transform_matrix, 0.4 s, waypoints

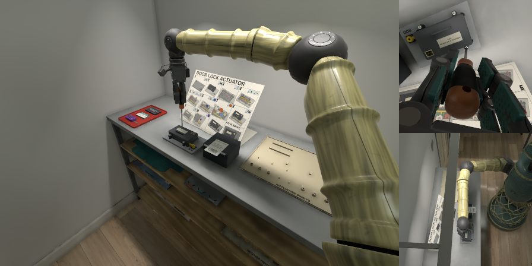R 878 -53 199, 0 -1 -100, 100 8 0, 30. Base. Camera 138 -16 490, 82 -14 -55, -17 -98 0
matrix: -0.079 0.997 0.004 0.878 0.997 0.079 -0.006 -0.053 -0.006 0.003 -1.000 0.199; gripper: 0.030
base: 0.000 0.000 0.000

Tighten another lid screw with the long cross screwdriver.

matrix: -0.799 0.601 0.000 0.878 0.601 0.799 -0.006 -0.057 -0.004 -0.005 -1.000 0.200; gripper: 0.000
